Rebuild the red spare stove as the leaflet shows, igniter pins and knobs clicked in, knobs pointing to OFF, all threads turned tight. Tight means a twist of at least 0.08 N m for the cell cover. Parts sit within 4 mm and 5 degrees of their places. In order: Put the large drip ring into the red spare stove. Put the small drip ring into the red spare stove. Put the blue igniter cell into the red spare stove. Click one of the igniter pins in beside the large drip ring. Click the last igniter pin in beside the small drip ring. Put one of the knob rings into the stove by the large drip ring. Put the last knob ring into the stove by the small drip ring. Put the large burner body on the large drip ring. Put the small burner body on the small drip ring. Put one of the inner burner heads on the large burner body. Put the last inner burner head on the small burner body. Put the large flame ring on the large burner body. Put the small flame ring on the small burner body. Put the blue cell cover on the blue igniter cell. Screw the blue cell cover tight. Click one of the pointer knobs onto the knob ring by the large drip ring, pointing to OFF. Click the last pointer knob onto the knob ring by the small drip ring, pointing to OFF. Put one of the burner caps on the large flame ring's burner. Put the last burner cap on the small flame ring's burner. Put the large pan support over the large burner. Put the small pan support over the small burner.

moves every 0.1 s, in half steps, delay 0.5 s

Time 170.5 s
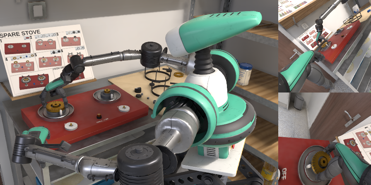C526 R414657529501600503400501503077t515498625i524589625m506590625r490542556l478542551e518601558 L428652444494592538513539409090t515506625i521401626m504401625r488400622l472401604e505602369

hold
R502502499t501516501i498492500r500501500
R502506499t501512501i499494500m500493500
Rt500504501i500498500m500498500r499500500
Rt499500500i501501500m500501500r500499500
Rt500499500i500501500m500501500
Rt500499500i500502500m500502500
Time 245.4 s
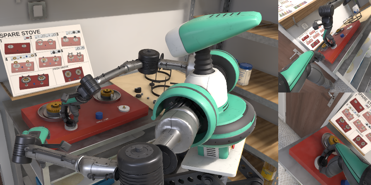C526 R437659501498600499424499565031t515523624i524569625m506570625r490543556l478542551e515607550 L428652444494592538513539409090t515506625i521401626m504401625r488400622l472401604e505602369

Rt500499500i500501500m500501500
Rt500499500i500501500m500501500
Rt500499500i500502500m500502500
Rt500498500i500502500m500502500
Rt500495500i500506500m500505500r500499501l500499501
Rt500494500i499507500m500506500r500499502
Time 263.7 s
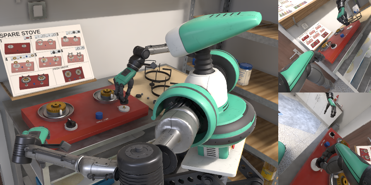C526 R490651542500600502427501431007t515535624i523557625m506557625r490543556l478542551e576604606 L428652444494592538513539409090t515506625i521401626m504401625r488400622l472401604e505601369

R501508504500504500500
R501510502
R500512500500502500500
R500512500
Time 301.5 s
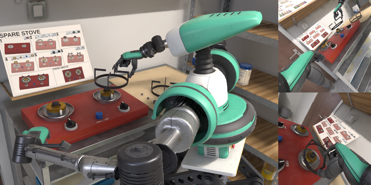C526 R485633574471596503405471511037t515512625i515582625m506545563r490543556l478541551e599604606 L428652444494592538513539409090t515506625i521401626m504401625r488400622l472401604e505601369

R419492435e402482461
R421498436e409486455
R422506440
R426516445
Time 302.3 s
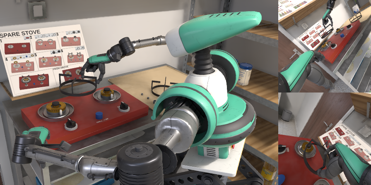C526 R449630544472596503405472510037t515512625i515582625m506545563r490543556l478541551e551594597 L428652444494592538513539409090t515506625i521401626m504401625r488400622l472401604e505601369

R478536486499500503500
R487530494
R495522498
R500514500
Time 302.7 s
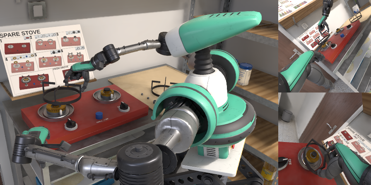C526 R435635532472596503405472510037t515512625i515582625m506545563r490543556l478541551e536597586 L428652444494592538513539409090t515506625i521401626m504401625r488400622l472401604e505601369

R501506502
R501502502
hold
hold
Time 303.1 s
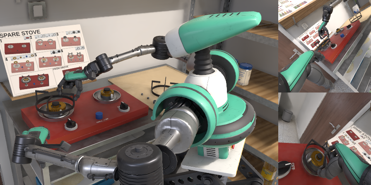C526 R429644528471596502405471510037t515512625i515582625m506545563r490543556l478541551e531600581 L428652444494592538513539409090t515506625i521401626m504401625r488400622l472401604e505602369

hold
hold
R502496499
hold
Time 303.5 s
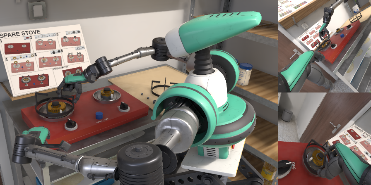C526 R429646528471596502405471510037t515512625i515582625m506545563r490543556l478541551e531602581 L428652444494592538513539409090t515506625i521401626m504401625r488400622l472401604e505602369

hold
R504500501500502500500
R506502500498504501500
R504504499
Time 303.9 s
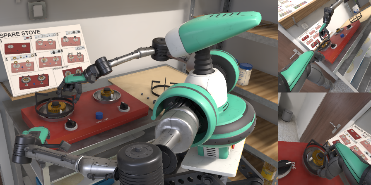C526 R429646528471596502405471510037t515512625i515582625m506545563r490543556l478541551e531602581 L428652444494592538513539409090t515506625i521401626m504401625r488400622l472401604e505602369

R502504499
R500504500
R500504500
R502506499
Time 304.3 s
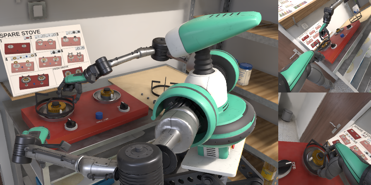C526 R429646528471596502405471510037t515512625i515582625m506545563r490543556l478541551e531602581 L428652444494592538513539409090t515506625i521401626m504401625r488400622l472401604e505602369

R502508499
R502510499
R500510500
R500510500
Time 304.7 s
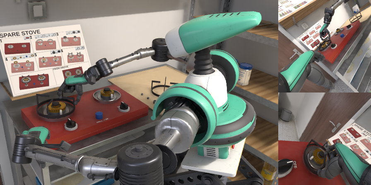C526 R429648528472596502405472512037t515512625i515582625m506545563r490543556l478541551e531603581 L428652444494592538513539409090t515506625i521401626m504401625r488400622l472401604e505602369

R502508499
R502502499
hold
hold
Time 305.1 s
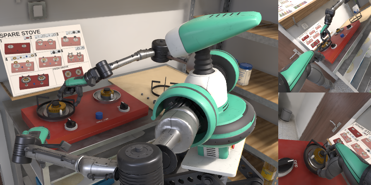C526 R430650528471596502405471512037t515512625i515582625m506545563r490543556l478541551e531604581 L428652444494592538513539409090t515506625i521401626m504401625r488400622l472401604e505602369

R500500500500500500500t501511499i501491499
Rt501500500i500500501
R502498499t500499500i500501500
Rt500498500i500501500
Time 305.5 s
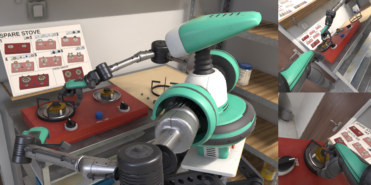C526 R430652528472596502405471512037t515512625i515582625m506545563r490543556l478541551e530605581 L428652444494592538513539409090t515506625i521401626m504401625r488400622l472401604e505602369

Rt500498500i500501500
Rt500497500i500502500
Rt500494500i500507500m500499504r500498504l500499502
Ri500505500m500498507r500499503l501498505
Rm500498508r500498507
Rm500500506
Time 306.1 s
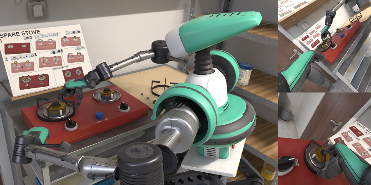C526 R429652528472596502405472512042t515509625i515585626m506545563r490543556l478541551e530605581 L428652444494592538513539409090t515506625i521401626m504401625r488400622l472401604e505602369

R500488500m500500504r500500504l500500502e499486498
R500466500r500500502l500500502
R512450511499500496500t500504500i500497500m500500502r500500503l500500503
R534448531499500492500
R553460550499500490500i500497500
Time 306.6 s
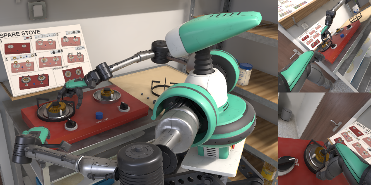C526 R430652528472596502405472512048t515504625i515591626m506543571r490541562l479539556e530605581 L428652444494592538513539409090t515506625i521401626m504401625r488400622l472401604e505602369

R566478564499500490500i500499500e560484551
R573494572500500487500t500508500i500493500m500500498r500500498l501500499e572490556
R574500574499500485500t500500499i500501500m500500499r500499500l501500500e574494551
R576504574499500485500t500507500i500493500m500500499r500500499l500500499e577498546
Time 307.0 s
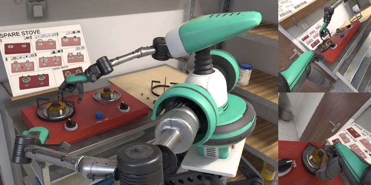C526 R431645529473596502404473512046t515505625i515589626m506543574r490541565l478539559e532601582 L428652444494592539513539409090t515506625i521401626m504401625r488400622l472401604e505602369

R576506574499500485500t500497500i500502500m500500501r500500501l500500501e580504543
R576508574499500485500t500497500e582506537
R576506574497500486500e584506530
R576504574498500488500e584508524
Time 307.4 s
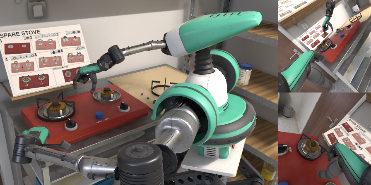C526 R446641543481598501403481512038t515511625i515584626m506543573r490541565l479539559e544598593 L428652444494592539513539409090t515506625i521401626m504401625r488400622l472401604e505601369

R576506574500500487500e582510518
R576508575499500485500e585510513
R574504576499500485500
R576506575499500485500
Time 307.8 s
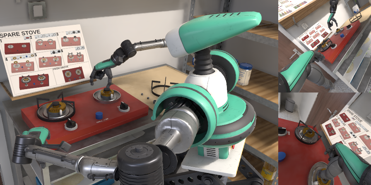C526 R463642559490600500401490513041t515509624i515585626m506543574r490540566l479539560e561598602 L428652444494592539513539409090t515506625i521401626m504401625r488400622l472401604e505602369

R576508574499500485500
R576506574499500485500
R574506574498500488500
R576506574498500488500
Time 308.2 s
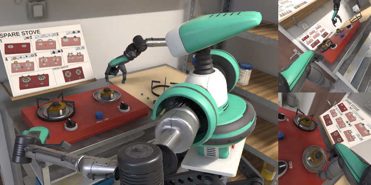C526 R479643575499600499401499513042t515508624i515586626m506543574r490540566l479539560e580600606 L428652444494592539513539409090t515506625i521401626m504401625r488400622l472401604e505601369

R576504574500500487500
R573504572500500487500
R573506572499500485500
R573508572499500485500
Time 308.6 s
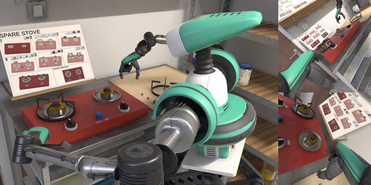C526 R496644591509600498401509513042t515508624i515586626m506543574r490540566l479539560e597603606 L428652444494592539513539409090t515506625i521401626m504401625r488400622l472401604e505601369

R573514570500500487500
R564522563500500487500
R551530550499500490500
R535534535499500492500
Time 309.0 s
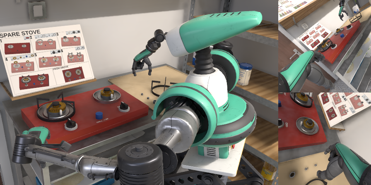C526 R513646607518598497402518512042t515508624i515586626m506543574r490540566l479539560e610606603 L428652444494592539513539409090t515506625i521401626m504401625r488400622l472401604e505601369

R517534518e506508498
R504524507e502508499
R501510502e500504500
Re500500500
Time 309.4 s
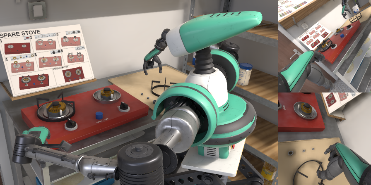C526 R528649622527596496404527512042t515508624i515586626m506543574r490540566l479539560e618608600 L428652444494592539513539409090t515506625i521401626m504401625r488400622l472401604e505601369

hold
hold
R500514500
R502528499500502500500
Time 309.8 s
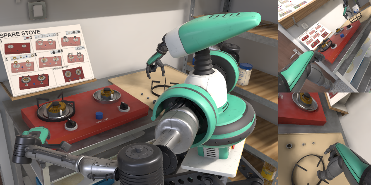C526 R532656625529596496405530512042t515508624i515586626m506543574r490540566l479539560e619609599 L428652444494592538513539409090t515506625i521401626m504401625r488400622l472401604e505602369

R502536499
R502538499
R500532500
R500524500
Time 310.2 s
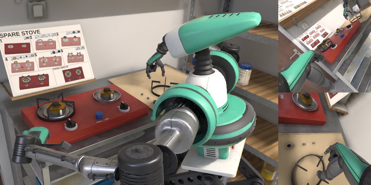C526 R532656625529596496405529512042t515508624i515586626m506543574r490540566l479539560e619609599 L428652444494592538513539409090t515506625i521401626m504401625r488400622l472401604e505602369

R499514498
hold
R500498500
Rt500503500i500499499
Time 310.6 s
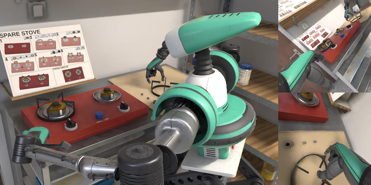C526 R532664625529596496405530513042t515508624i515586626m506543574r490540566l479539560e620609599 L428652444494592538513539409090t515506625i521401626m504401625r488400622l472401604e505602369

Rt500506500i500497499
Ri500496500
Rt500504500i500494500
Rt500504500i500494500
Ri500495500
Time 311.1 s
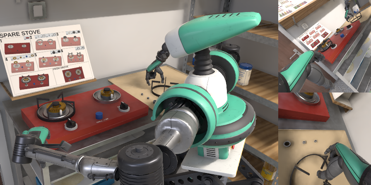C526 R532666625529596496405529513042t515508624i515586626m506543574r490540566l479539560e620609599 L428652444494592538513539409090t515506625i521401626m504401625r488400622l472401604e505602369

Rt500499500i500499500
Rt501506500i501493500m500500499r500500499l500500499
Rt501514498i501486498m500500497r500500497l500500497
Rt501519497i501482497l501500497
